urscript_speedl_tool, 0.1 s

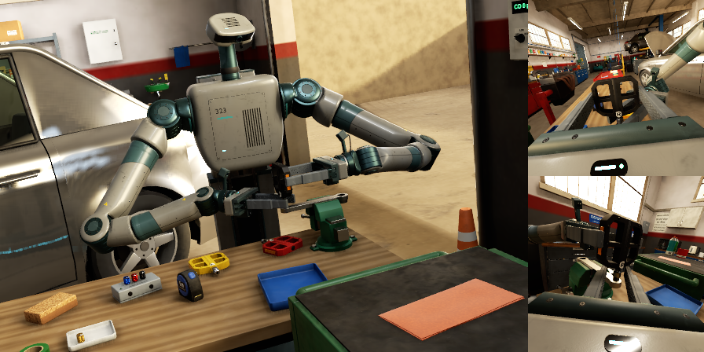R 5 437 1555, 90 0 -43, -43 -1 -90, 39. L 2 370 1557, -95 0 -31, -31 0 95, 99. Base. Camera 1398, -3 22 97, 99 13 0

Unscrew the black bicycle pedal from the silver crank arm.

speedl(in_tool([0.000, 0.008, -0.001, -1.39, 0.01, 0.01]), a=5) # right
rq_move(176) # right
speedl(in_tool([0.000, 0.000, 0.000, 0.00, 0.00, 0.00]), a=5) # left
rq_move(77) # left
set_base([0.000, 0.000, 0.00])
